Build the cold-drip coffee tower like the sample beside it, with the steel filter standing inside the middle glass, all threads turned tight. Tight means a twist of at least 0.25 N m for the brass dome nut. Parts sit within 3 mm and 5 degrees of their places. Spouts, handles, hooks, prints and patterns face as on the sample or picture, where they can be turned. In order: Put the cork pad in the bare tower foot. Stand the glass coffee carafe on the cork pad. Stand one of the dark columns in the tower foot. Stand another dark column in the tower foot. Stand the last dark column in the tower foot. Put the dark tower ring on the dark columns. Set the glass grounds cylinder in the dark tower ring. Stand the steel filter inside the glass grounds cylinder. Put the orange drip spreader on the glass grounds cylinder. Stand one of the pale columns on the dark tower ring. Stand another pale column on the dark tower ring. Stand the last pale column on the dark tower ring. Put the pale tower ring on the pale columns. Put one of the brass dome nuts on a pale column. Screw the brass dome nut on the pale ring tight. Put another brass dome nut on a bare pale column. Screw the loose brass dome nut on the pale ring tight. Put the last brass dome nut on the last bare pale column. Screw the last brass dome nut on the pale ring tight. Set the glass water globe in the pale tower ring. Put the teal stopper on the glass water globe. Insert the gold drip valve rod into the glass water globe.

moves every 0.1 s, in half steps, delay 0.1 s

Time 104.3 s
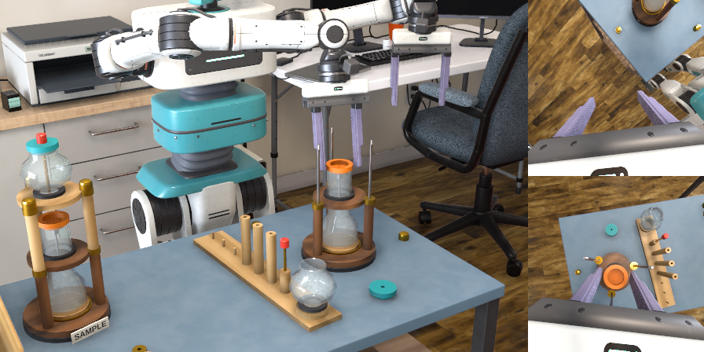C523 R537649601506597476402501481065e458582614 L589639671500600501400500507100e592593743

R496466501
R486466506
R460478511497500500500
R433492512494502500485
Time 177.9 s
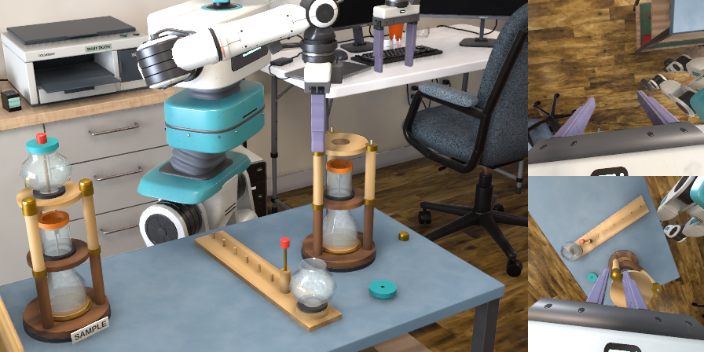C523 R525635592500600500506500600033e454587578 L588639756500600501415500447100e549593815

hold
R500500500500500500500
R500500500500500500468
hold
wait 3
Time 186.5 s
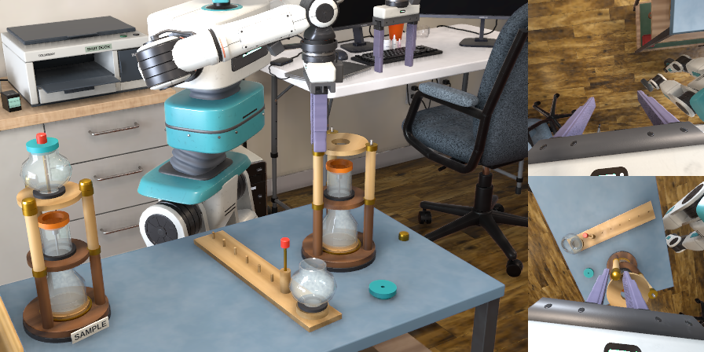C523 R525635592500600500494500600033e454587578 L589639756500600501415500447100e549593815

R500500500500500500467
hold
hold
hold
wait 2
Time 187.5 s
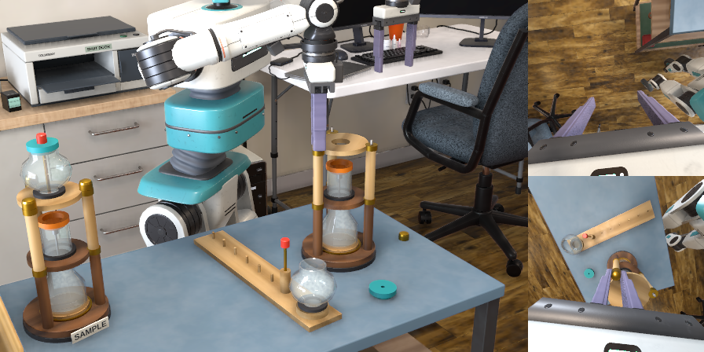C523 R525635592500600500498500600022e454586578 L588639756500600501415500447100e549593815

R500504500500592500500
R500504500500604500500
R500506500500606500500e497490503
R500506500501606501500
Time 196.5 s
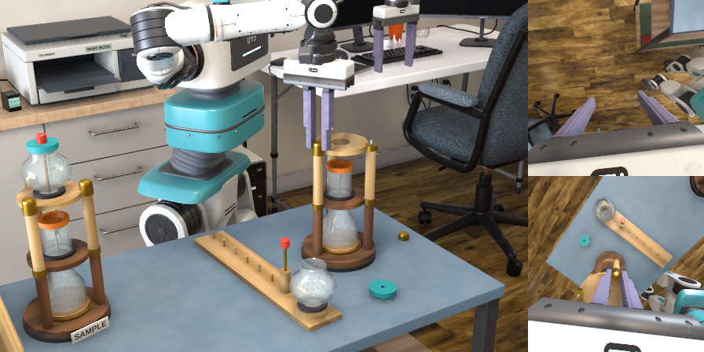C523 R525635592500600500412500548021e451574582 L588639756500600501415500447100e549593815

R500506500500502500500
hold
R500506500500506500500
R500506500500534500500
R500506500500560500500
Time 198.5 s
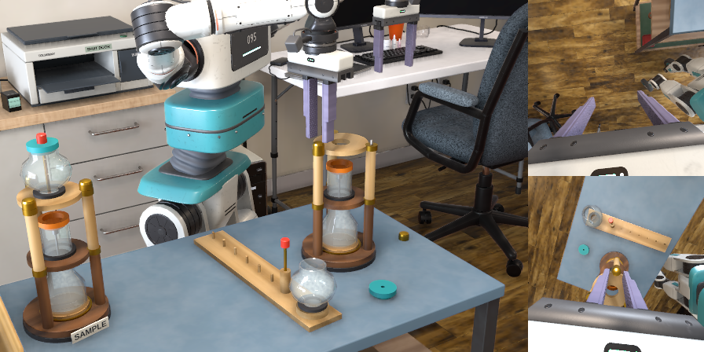C523 R527629593501600500430501571032e452571583 L588639756500600501415500447100e549593815

R582490543500502500500e580470536
R593512549500504500500
R591528548500504500500
R589544545500504500500
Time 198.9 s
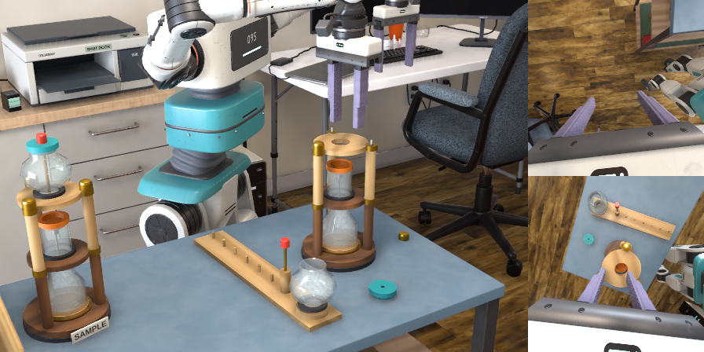C523 R542626601500600500432500573050e468566590 L589639756500600501415500447100e549593815

R583554542
R575566539500502497500
R569576536500502497500
R559586529
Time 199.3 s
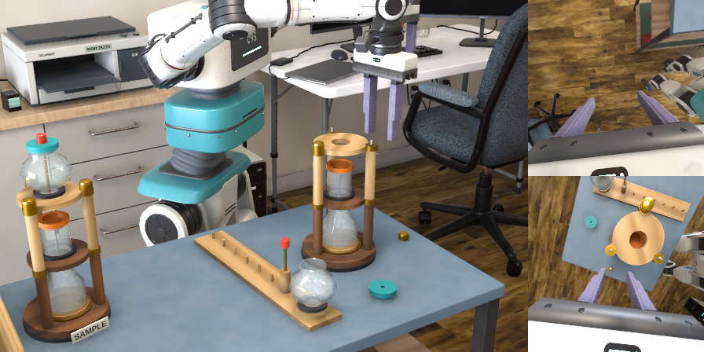C523 R561638611500600500433500574050e487570599 L589639756500600501415500447100e549593815

R551592523501502499500
R539598517
R531602514499502499500
R520606509
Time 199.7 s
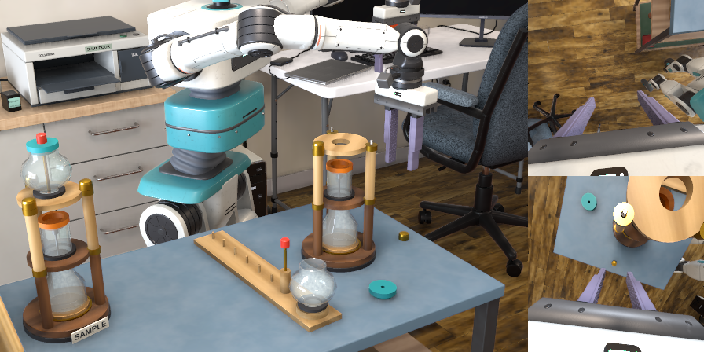C523 R572658616499600501434499575050e499581604 L589639756500600501415500447100e549593815

R511606506
R506604503
R501596501
R500570500
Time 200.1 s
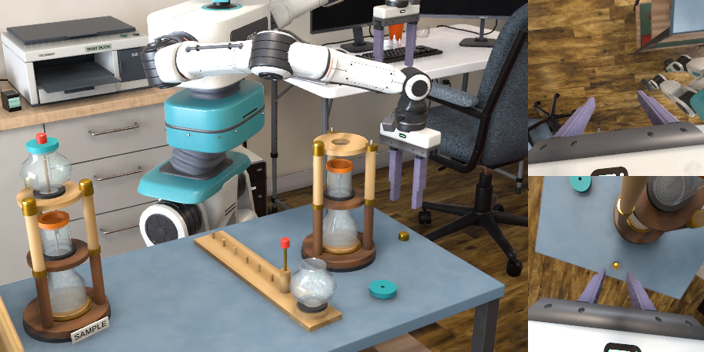C523 R575681618499600500435500576050e504593606 L589639756500600501415500447100e549593815

R501542499
R500520500
hold
hold
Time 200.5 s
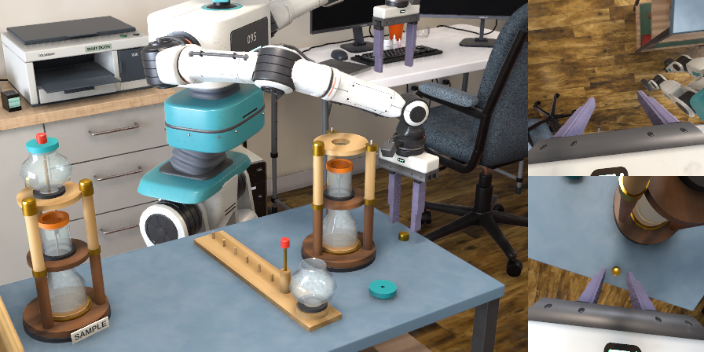C523 R575692618500600500435500576050e506599606 L589639756500600501415500447100e549593815

hold
hold
R500508500
R499518501
R499526501
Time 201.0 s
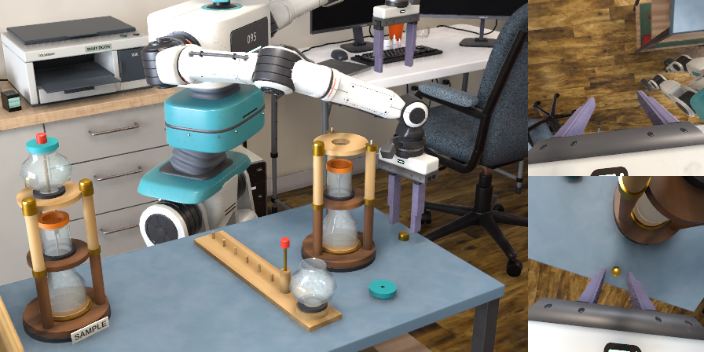C523 R575693618500600500435500576050e506599606 L588639756500600501415500447100e549593815

R501528499501500499500
R501524499
R499516499
R500508500
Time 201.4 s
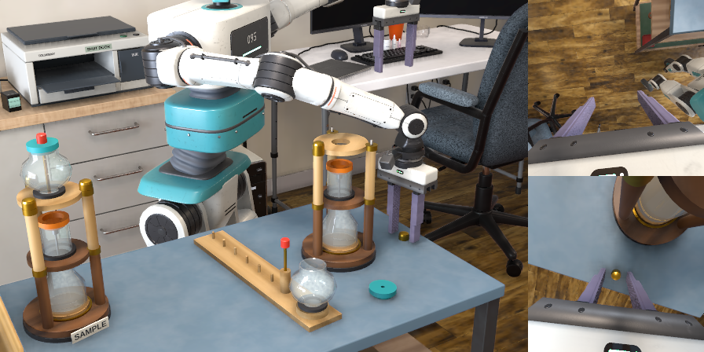C523 R575699618500600501435500576050e506603607 L589639756500600501415500447100e549593815

hold
hold
R500500500500500500464
hold
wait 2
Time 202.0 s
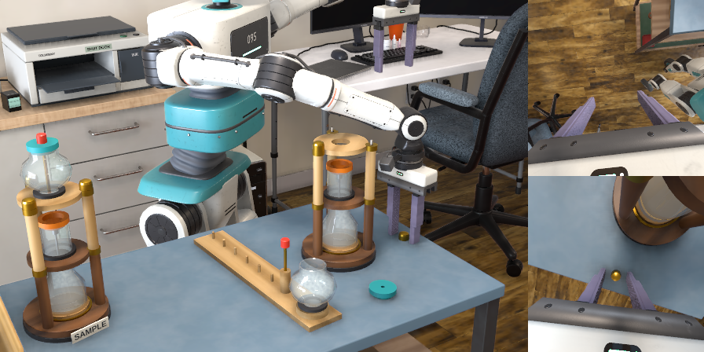C523 R575700618501600500435500576050e506603607 L588639756500600501415500447100e549593815

hold
hold
R500498500e500490503
R500488500
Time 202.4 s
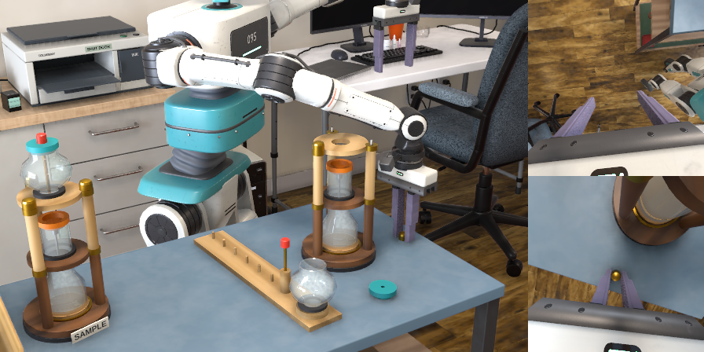C523 R575700618500600501435500576022e506603607 L589639756500600501415500447100e549593815

R500472500
R500446500
R500422500
R499408501
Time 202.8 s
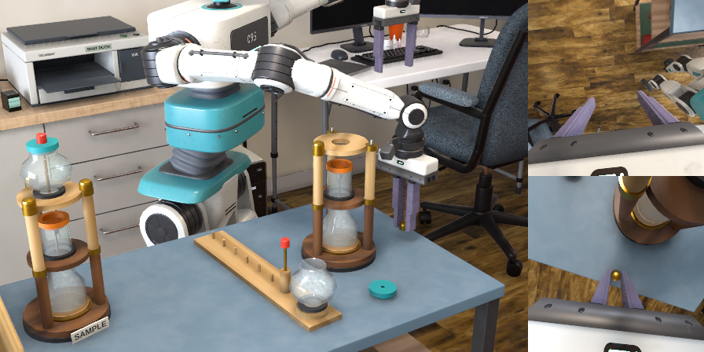C523 R575691618501600500435500576022e505598606 L589639756500600501415500447100e549593815

R500402500
R500400500
R499400499
R496400496
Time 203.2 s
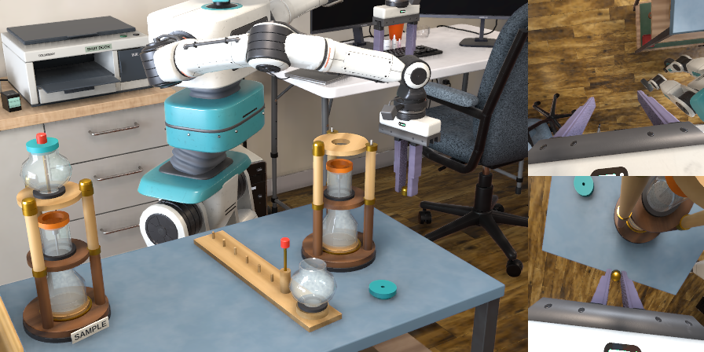C523 R575669618501600500435500576022e502587605 L589639756500600501415500447100e549593815

R489402491500496500500
R476410479500492500500
R464416466500488503500
R454422459500484503500
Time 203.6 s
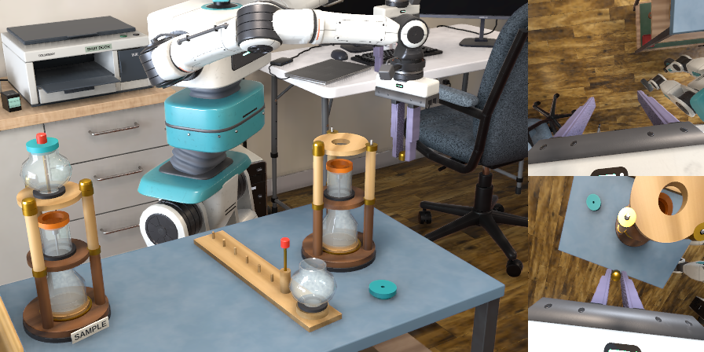C523 R571648615501600500432500573022e497577604 L589639756500600501415500447100e549593815

R448430453500484500500
R444438449500482500500
R441446449500480500500
R448462453499484501500
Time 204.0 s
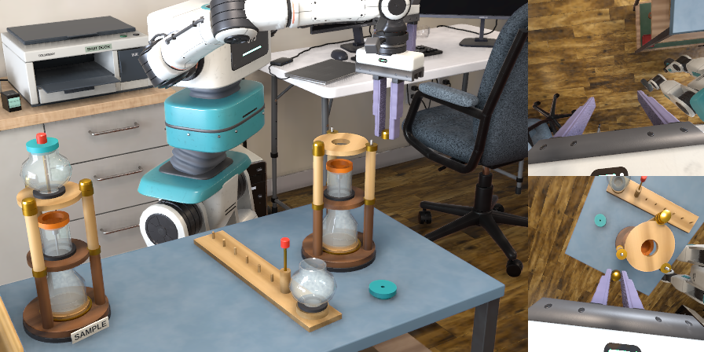C523 R559633604501600500422500563022e486571597 L588639756500600501415500447100e549593815

R458480463500488503500
R476500479500492503500
R492514491
R499514499
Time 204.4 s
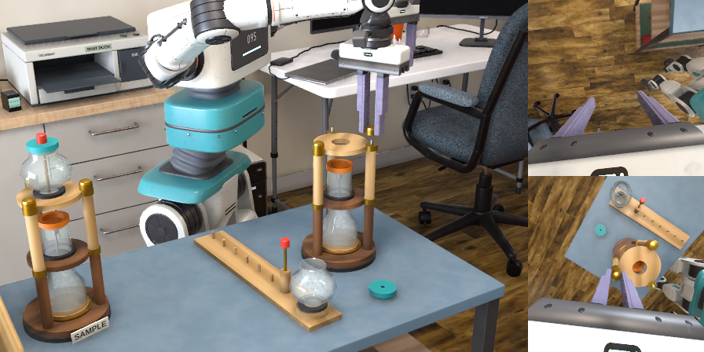C523 R552630597500600500417500556022e477570592 L588639756500600501415500447100e549593815

hold
hold
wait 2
R501500499
R501502499
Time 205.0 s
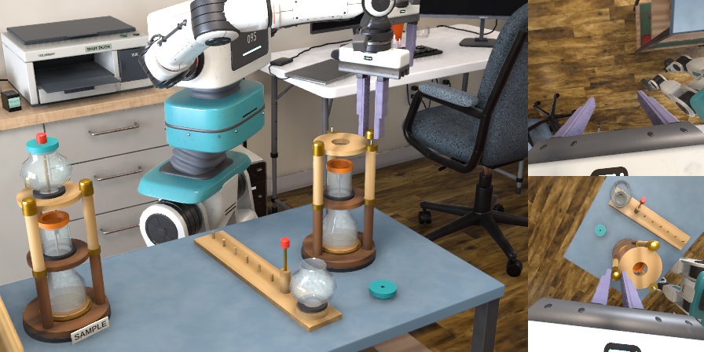C523 R552631597500600500417500556022e477570592 L589639756500600501415500447100e549593815

R501506499
R500506500
R500508500
R500512500
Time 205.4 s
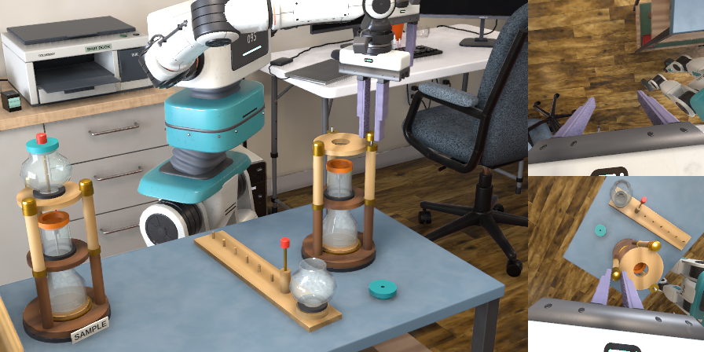C523 R552632597500600500417500556022e477571592 L589639756500600501415500447100e549593815

R500512500
R500508500e497496503
hold
hold
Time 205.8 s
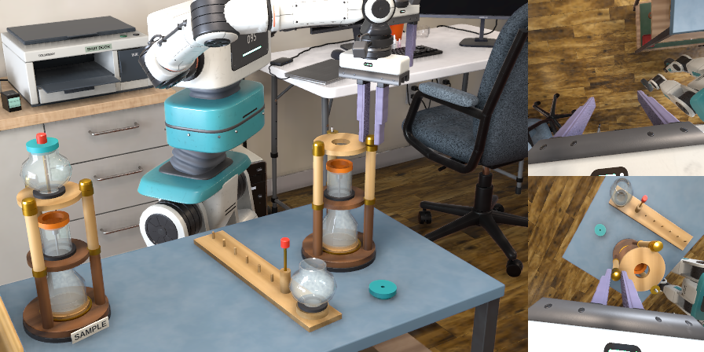C523 R552634597500600500417500556022e477571592 L588639756500600501415500447100e549593815

hold
R500502500500500500510
R500500500500498500500
R500500500500486500500
R500500500500470500500
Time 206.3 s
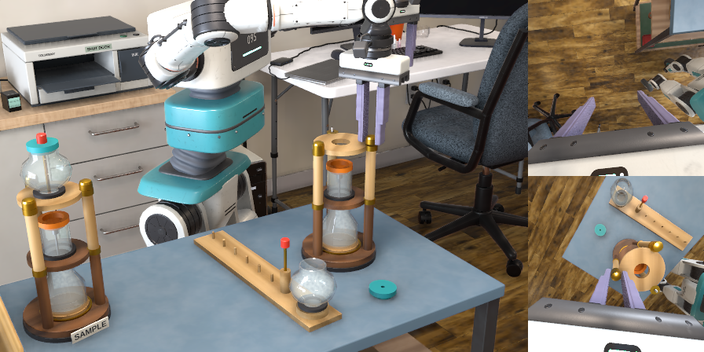C523 R552634597500600500416500555033e477571592 L589639756500600501415500447100e549593815

R500500500500438500500
R500500500499410499500
R500500500500400500500
R500500500500396500500
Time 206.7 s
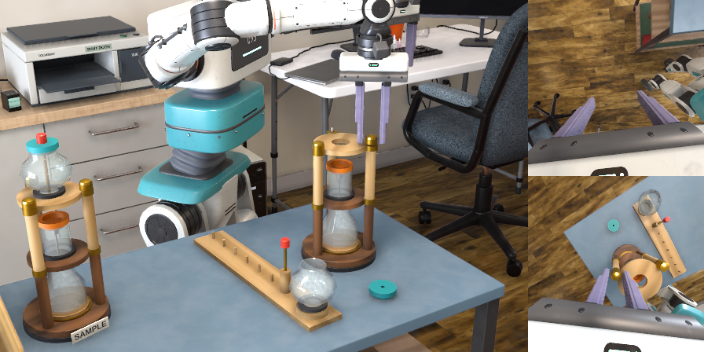C523 R552634597500600500400500505032e477573591 L589639756500600501415500447100e549593815

R501500501500396500500
R500502500500396500500
R500500500500396500500e500506497
R500500500500396500500
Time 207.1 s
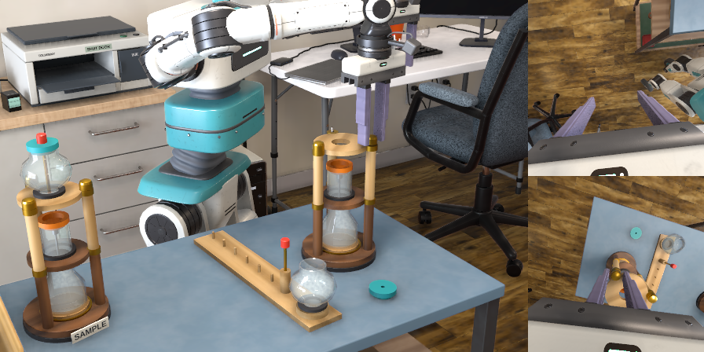C523 R552634597500600500426500432032e478576589 L589639756500600501415500447100e549593815

R500500500500396500500
R500502500500396500500
R500500500500396500500
R500500500500396500500
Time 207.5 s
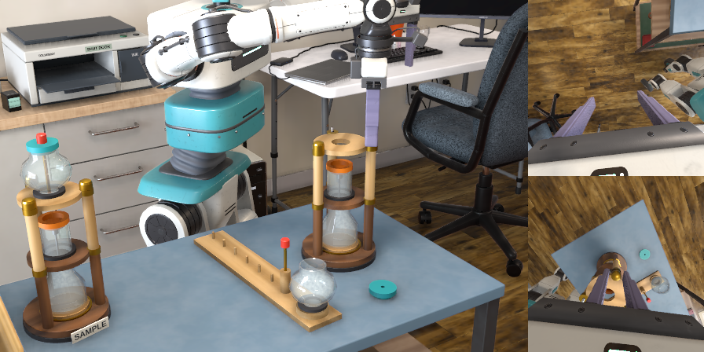C523 R552634597500600500497500400032e478578589 L589639756500600501415500447100e549593815

R501500499500396500500e500502500
R500502500500396500500
R500500500500396500500
R499500499501396501500
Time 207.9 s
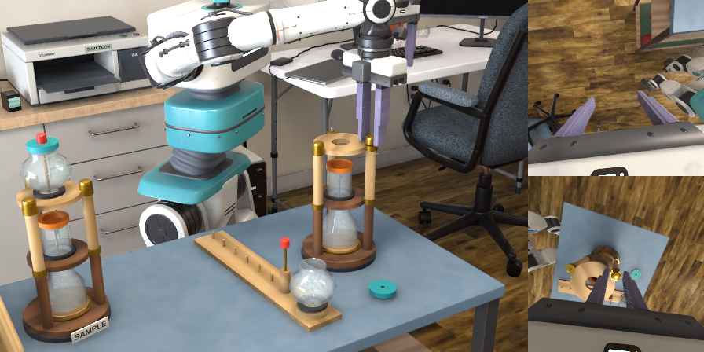C523 R552634597500600500569500428032e478579588 L588639756500600501415500447100e549593815

R500500500500396500500
R501502501500396500500
R500500500500396500500
R500500500500396500500e500502500
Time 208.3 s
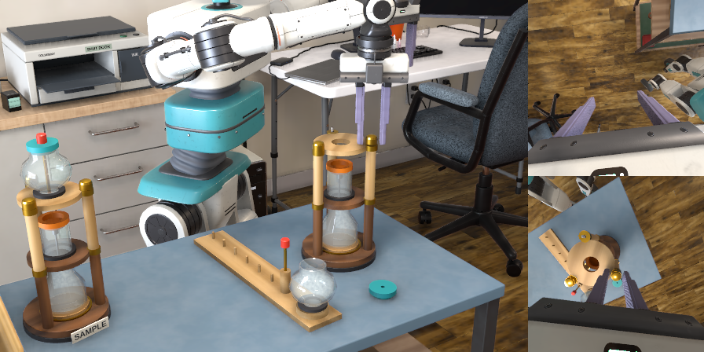C523 R552635597500600500600500499032e479582587 L588639756500600501415500447100e549593815

R500502500499396501500
R500500500500396500500
R500500500500396500500
R500500500500398500500
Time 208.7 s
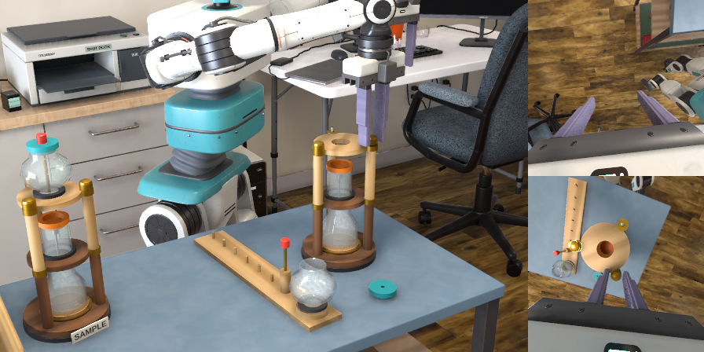C523 R552635597500600500571500571032e479583587 L589639756500600501415500447100e549593815

R500500500500412500500
R500500500500434500500
R500500500500464500500
R500500500500488500500
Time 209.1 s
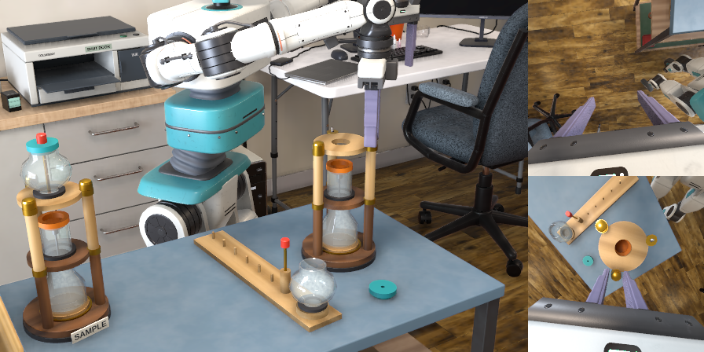C523 R552635597500600500520500598032e480585587 L589639756500600501415500447100e549593815

hold
R500500500500500500468
hold
hold
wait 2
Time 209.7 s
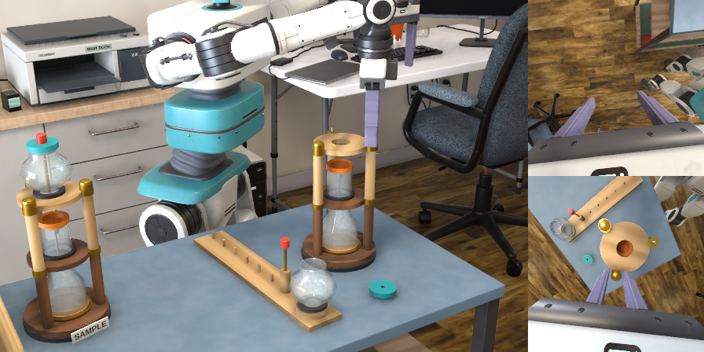C523 R552635597500600500517500599029e480585587 L588639756500600501415500447100e549593815

hold
R500500500500502500500
R500500500500514500500
R500502500500530500500e499490501
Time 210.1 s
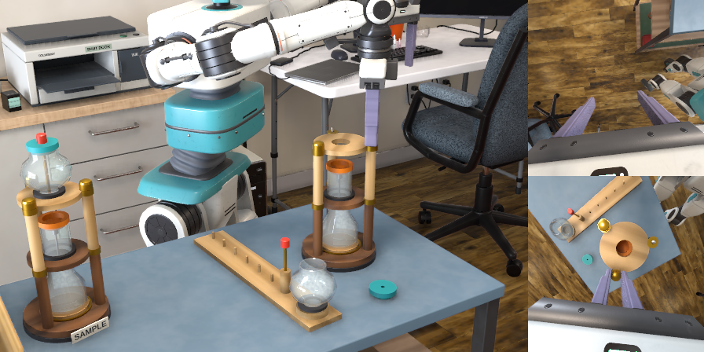C523 R552635597500600500519500598022e480585587 L589639756500600501415500447100e549593815

R500502500500558500500
R500502500499586501500
R500502500500598500500
R500502500500600500500
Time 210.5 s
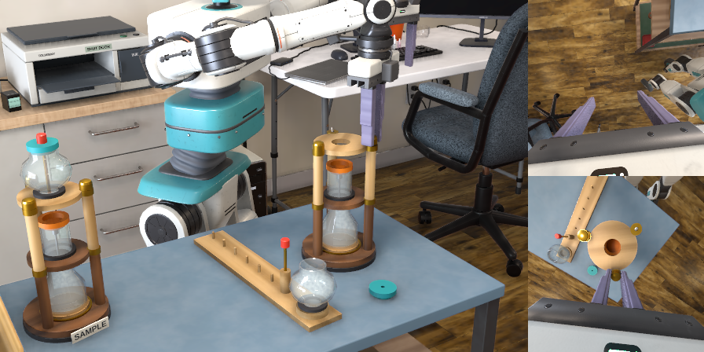C523 R552635597500600500565500576022e479584587 L588639756500600501415500447100e549593815

R500502500500602500500
R500502500500602500500
R499502499500600500500e497488503
R499502499500600500500
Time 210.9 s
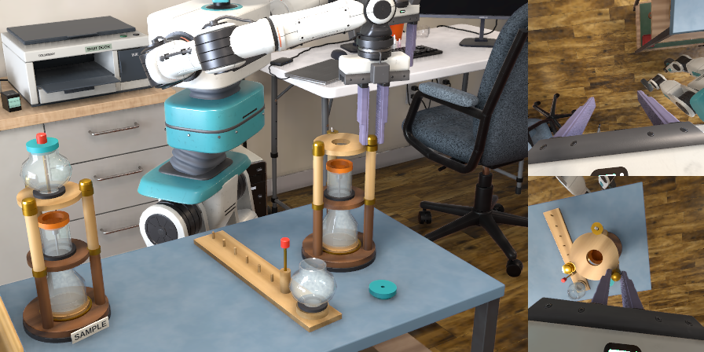C523 R552635597500600500600500510022e479583587 L588639756500600501415500447100e549593815

R499502499500600500500
R500502500500602500500
R500502500500602500500
R499502499500600500500
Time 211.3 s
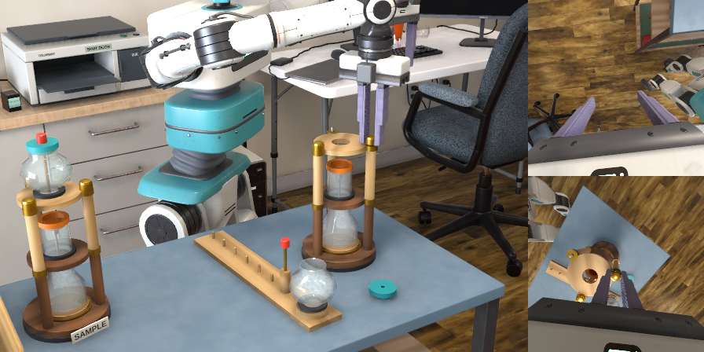C523 R552635597500600500578500437022e479581588 L588639756500600501415500447100e549593815

R499502499500600500500e497488503
R499502499500600500500
R499502499500602500500
R500502500500602500500
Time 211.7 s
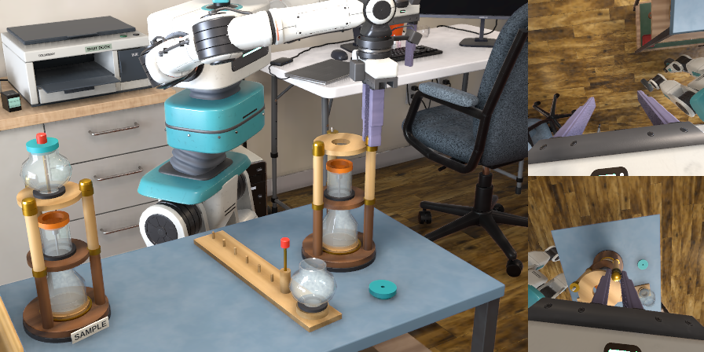C523 R552635597500600500513500401022e478579588 L589639756500600501415500447100e549593815

R500502500500600500500
R500502500500600500500e496486504
R500502500500600500500
R500502500500600500500
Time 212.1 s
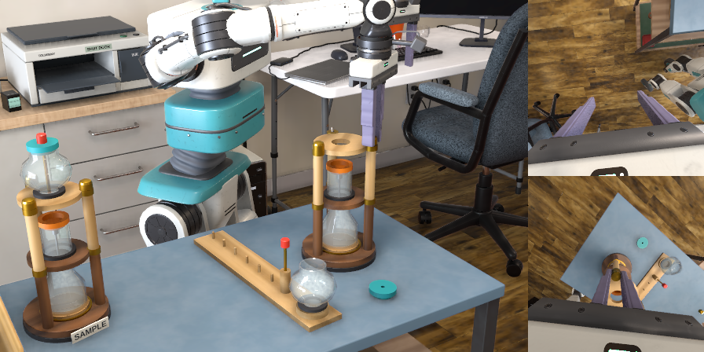C523 R552635597500600500440500420022e478577589 L589639756500600501415500447100e549593815

R500502500500602500500
R500502500500602500500
R500502500500600500500e497486506
R500502500501600499500
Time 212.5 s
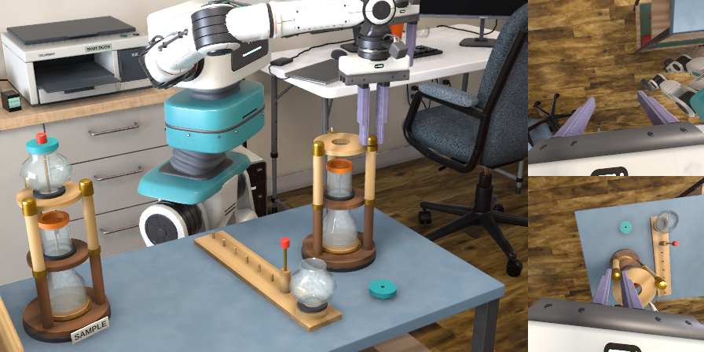C523 R552635597500600500401500484022e478575590 L588639756500600501415500447100e549593815

R500502500500600500500
R500502500500600500500
R500502500500600500500
R500502500500598500500e497484508
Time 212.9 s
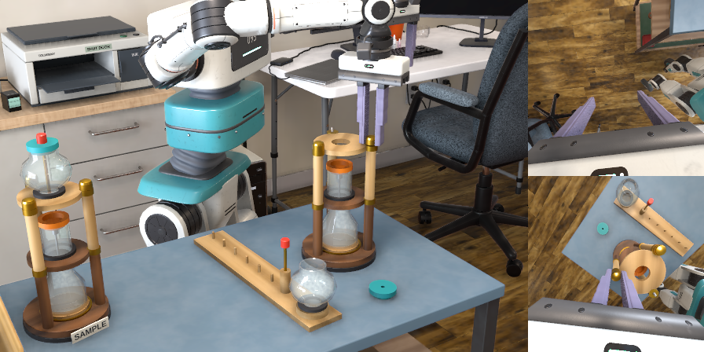C523 R552635597500600500418500557022e477572591 L588639756500600501415500447100e549593815

R500500500500584500500
R500500500500564500500
R500500500500536500500
R500500500500512500500
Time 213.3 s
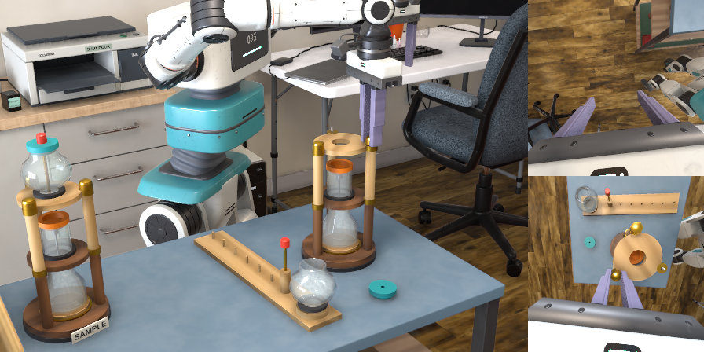C523 R552635597500600500461500592022e477569592 L588639756500600501415500447100e549593815

hold
hold
R500500500500500500511
hold
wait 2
